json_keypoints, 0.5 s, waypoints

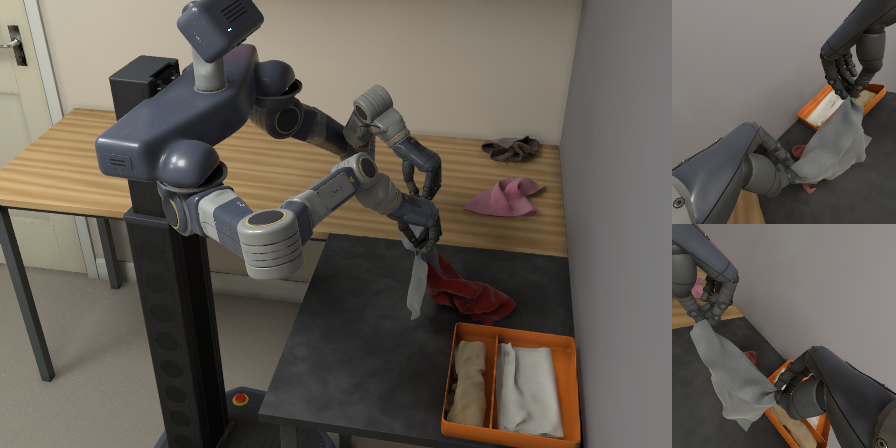R 471 -13 263, 9 14 -99, 89 43 14, 0, tips 15 40 123, 21 54 126, 3 52 124, -13 47 122, -28 49 109. L 442 158 262, 12 -11 -99, -97 21 -14, 0, tips 15 -36 125, 21 -50 125, 4 -48 126, -12 -47 122, -28 -49 109. Base. Camera 689 -1295 1129, -25 81 -54, 96 29 -1
{"right": {"points": [460.4, -29.5, 381.0, 461.9, -17.3, 261.2, 479.8, -8.8, 263.9], "thumb": [15.3, 40.4, 123.0], "index": [21.0, 53.8, 125.7], "middle": [3.4, 51.6, 124.3], "ring": [-12.9, 47.2, 122.0], "little": [-28.0, 49.4, 109.3]}, "left": {"points": [427.8, 171.2, 380.8, 432.4, 159.9, 261.0, 451.7, 155.8, 263.8], "thumb": [14.7, -36.3, 124.6], "index": [21.4, -49.9, 125.4], "middle": [4.0, -47.8, 125.8], "ring": [-12.1, -46.9, 122.0], "little": [-27.7, -49.2, 109.4]}, "base": [0.0, 0.0, 0.000]}

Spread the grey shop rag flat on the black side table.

{"right": {"points": [489.2, 7.0, 380.2, 492.5, 19.7, 260.5, 510.5, 28.1, 263.6], "thumb": [17.7, 56.7, 116.3], "index": [20.2, 42.0, 120.9], "middle": [4.0, 48.7, 122.7], "ring": [-12.9, 48.0, 122.0], "little": [-27.9, 49.9, 109.4]}, "left": {"points": [456.9, 209.3, 379.3, 462.7, 197.3, 259.6, 482.0, 193.2, 262.6], "thumb": [15.6, -47.9, 120.9], "index": [20.3, -41.8, 122.1], "middle": [3.9, -44.5, 124.2], "ring": [-12.1, -46.8, 122.0]}, "base": [0.1, 0.0, 0.000]}
